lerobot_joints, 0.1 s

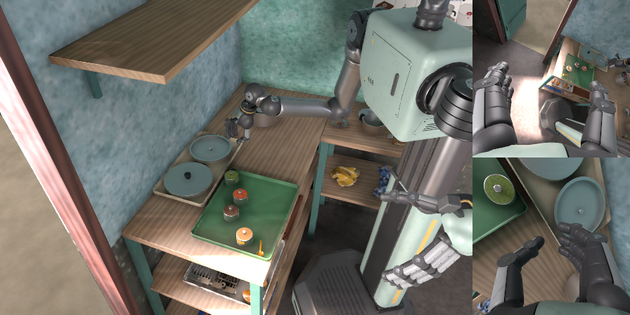R joints -3 13 0 113 47 -94 13, 482 -381 144, 30 -16 -94, 51 -81 30, 22, tips 0 -21 145, 23 19 146, 0 19 147, -23 19 147. L joints 95 132 -65 133 -61 37 -168, 331 449 526, 66 -40 -64, -30 -92 27, 126, tips 0 76 145, 23 -74 147, 0 -74 147, -23 -74 147. Torso joints 912. Base. Camera 637 773 1026, -10 -75 -65, -99 16 -4
{"right_j1.pos": -2.6, "right_j2.pos": 12.8, "right_j3.pos": -0.3, "right_j4.pos": 112.9, "right_j5.pos": 47.0, "right_j6.pos": -93.6, "right_j7.pos": 12.6, "right_grip.pos": 17, "right_thumb_x.pos": 0.0, "right_thumb_y.pos": -20.7, "right_thumb_z.pos": 144.7, "right_index_x.pos": 23.0, "right_index_y.pos": 18.8, "right_index_z.pos": 146.3, "right_middle_x.pos": 0.0, "right_middle_y.pos": 18.8, "right_middle_z.pos": 146.6, "right_ring_x.pos": -23.0, "right_ring_y.pos": 18.6, "right_ring_z.pos": 146.8, "left_j1.pos": 94.6, "left_j2.pos": 132.1, "left_j3.pos": -65.0, "left_j4.pos": 133.2, "left_j5.pos": -60.8, "left_j6.pos": 36.8, "left_j7.pos": -168.4, "left_grip.pos": 100, "left_thumb_x.pos": 0.0, "left_thumb_y.pos": 75.8, "left_thumb_z.pos": 144.9, "left_index_x.pos": 23.0, "left_index_y.pos": -74.1, "left_index_z.pos": 146.5, "left_middle_x.pos": 0.0, "left_middle_y.pos": -74.1, "left_middle_z.pos": 146.5, "left_ring_x.pos": -23.0, "left_ring_y.pos": -74.1, "left_ring_z.pos": 146.5, "t1.pos": 911.7, "forward.pos": 0.0, "left.pos": 0.0, "turn_left.pos": 0.0}

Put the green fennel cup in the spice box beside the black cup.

{"right_j1.pos": 2.0, "right_j2.pos": 12.8, "right_j3.pos": -5.7, "right_j4.pos": 109.1, "right_j5.pos": 43.5, "right_j6.pos": -98.7, "right_j7.pos": 12.7, "right_grip.pos": 18, "right_thumb_x.pos": 0.0, "right_thumb_y.pos": -21.4, "right_thumb_z.pos": 144.6, "right_index_x.pos": 23.0, "right_index_y.pos": 18.0, "right_index_z.pos": 146.3, "right_middle_x.pos": 0.0, "right_middle_y.pos": 18.7, "right_middle_z.pos": 146.7, "right_ring_x.pos": -23.0, "right_ring_y.pos": 18.0, "right_ring_z.pos": 146.3, "left_j1.pos": 94.6, "left_j2.pos": 132.0, "left_j3.pos": -65.0, "left_j4.pos": 133.1, "left_j5.pos": -60.8, "left_j6.pos": 36.8, "left_j7.pos": -168.5, "left_grip.pos": 100, "left_thumb_x.pos": 0.0, "left_thumb_y.pos": 75.8, "left_thumb_z.pos": 144.9, "left_index_x.pos": 23.0, "left_index_y.pos": -74.1, "left_index_z.pos": 146.5, "left_middle_x.pos": 0.0, "left_middle_y.pos": -74.1, "left_middle_z.pos": 146.5, "left_ring_x.pos": -23.0, "left_ring_y.pos": -74.1, "left_ring_z.pos": 146.5, "t1.pos": 911.7, "forward.pos": 0.0, "left.pos": 0.2, "turn_left.pos": 0.0}
